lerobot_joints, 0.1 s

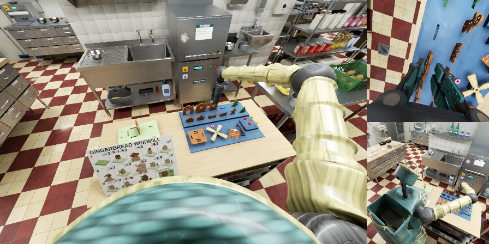R joints 96 36 58 70 106 65 -71, 913 -324 984, 0 0 -100, -99 -16 0, 26. Torso joints 828. Base. Head -5 50. Camera 127 -7 1672, 64 -5 -77, -8 -100 0
{"j1.pos": 96.4, "j2.pos": 36.1, "j3.pos": 57.6, "j4.pos": 69.5, "j5.pos": 106.1, "j6.pos": 65.3, "j7.pos": -70.9, "grip.pos": 24, "t1.pos": 828.2, "forward.pos": 0.0, "left.pos": 0.0, "turn_left.pos": 0.0, "pan.pos": -4.5, "tilt.pos": 50.1}

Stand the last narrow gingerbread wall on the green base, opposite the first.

{"j1.pos": 95.1, "j2.pos": 35.3, "j3.pos": 57.3, "j4.pos": 68.3, "j5.pos": 106.0, "j6.pos": 64.7, "j7.pos": -70.6, "grip.pos": 24, "t1.pos": 828.3, "forward.pos": 0.0, "left.pos": 0.0, "turn_left.pos": 0.0, "pan.pos": -4.5, "tilt.pos": 50.1}
